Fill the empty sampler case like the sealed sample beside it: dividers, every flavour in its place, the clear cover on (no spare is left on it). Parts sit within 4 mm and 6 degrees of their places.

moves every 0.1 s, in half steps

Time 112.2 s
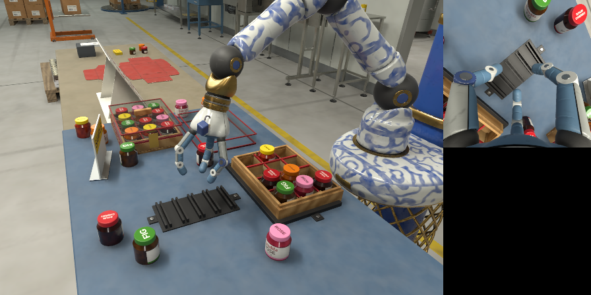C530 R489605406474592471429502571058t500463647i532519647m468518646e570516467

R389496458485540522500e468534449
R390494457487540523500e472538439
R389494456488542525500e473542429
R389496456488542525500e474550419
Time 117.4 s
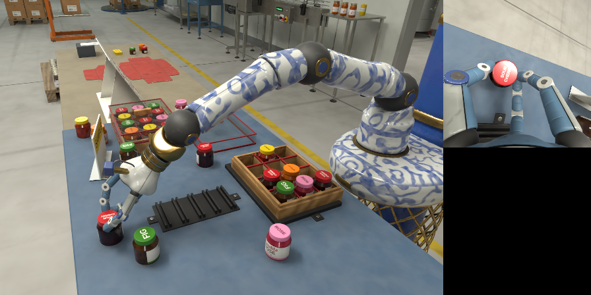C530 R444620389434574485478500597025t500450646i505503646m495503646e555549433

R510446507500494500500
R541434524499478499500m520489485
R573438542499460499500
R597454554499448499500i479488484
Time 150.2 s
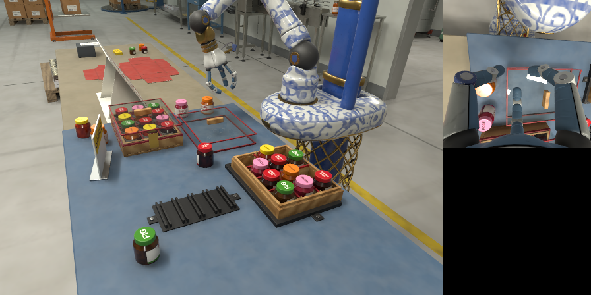C530 R511603548538593500496502400046t500467645i526515645m474515645e544513598

R475498518504576517500
R477500517505576515500
R478500518506578514500
R477500517510578512500
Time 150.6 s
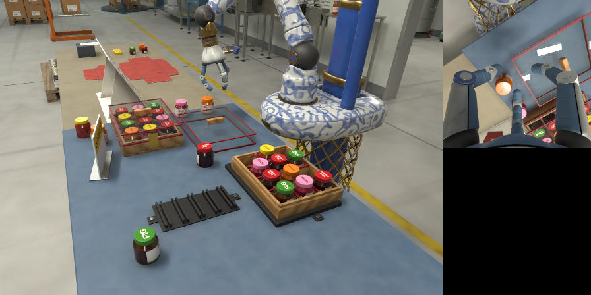C530 R504603552520597484436501423057t500464646i532518646m468518646e556505595

R477500517513578512500
R477500517515580511500e530470449
R477500517515582508500e522476449
R475500515514580505500e509484451
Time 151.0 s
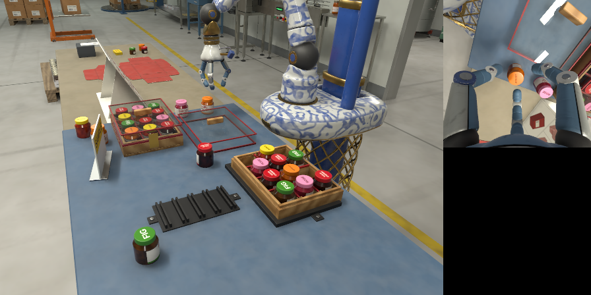C530 R500603555506599486406501466057t500464646i532518646m468519646e562499584

R474502514517580502500e498490458
R475506515517578499500e485498472
R477512514514570499500e475504486
R485526508510544501500
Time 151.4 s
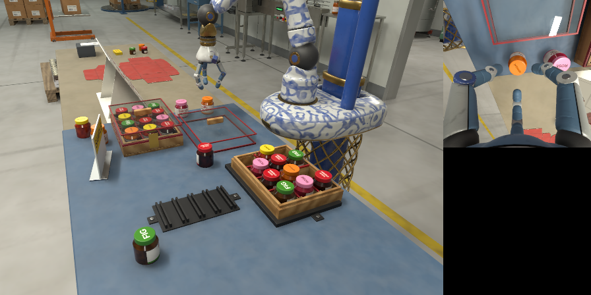C530 R493605559500600498404501529057t500464646i532518646m468519646e560498578

R496536502
R501530501501502499500
R501516501500500500500
R500506500
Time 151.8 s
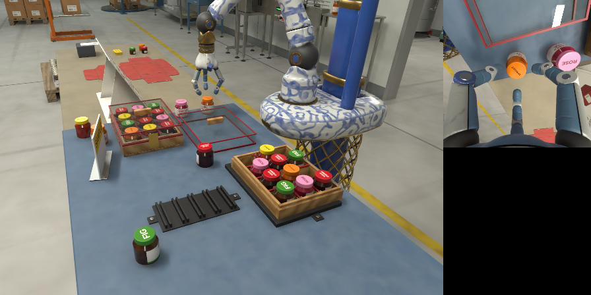C530 R493611559500600500407500536057t500464646i532518646m468519646e555500580

hold
hold
hold
R500516503i499500500
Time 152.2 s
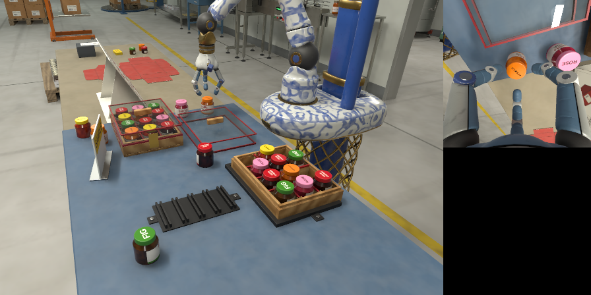C530 R493611559499600500407500536057t500464646i532518646m468519646e555500579

R500532506t500505499i493497499m506496499
R502536504t500502500i498499500m501499500
R501532501t500504499i495498499m504497499
R500522500t500510497i488493496m512493496
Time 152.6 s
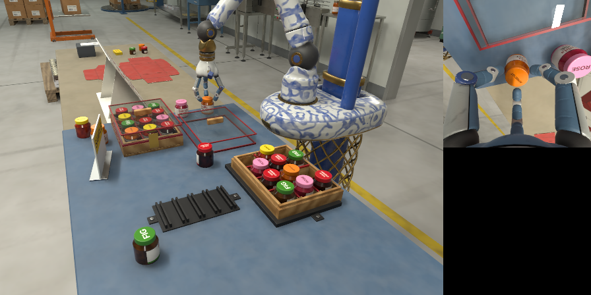C530 R493619560500600500407500536049t500467646i528516646m471516646e551502581

R500512500t500502500i497498500m503499500
Rt500498501i503502501m498502501
Rt500495502i507504502m494503502
hold
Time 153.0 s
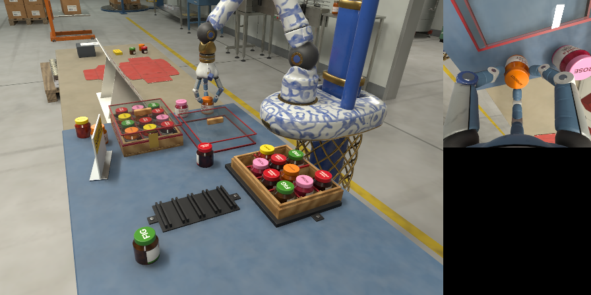C530 R493620560500600500407500536049t500467646i528516646m472516646e550503582

Ri502501501m498501501
Rt500503500i498499500m502499500
Rt500505500i496497500m504498500
Rt500505500i495497500
Rt500505500i496497500m504498500
